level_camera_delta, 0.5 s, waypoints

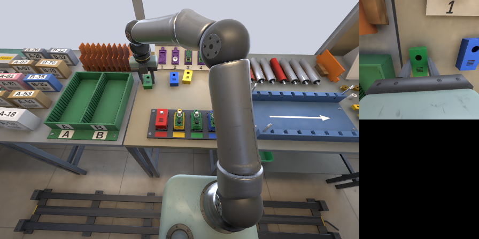R -152 497 541, 0 100 0, 100 0 7, 39. Camera 513, 0 84 54, 100 0 0

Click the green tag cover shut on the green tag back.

R534441465500502500489
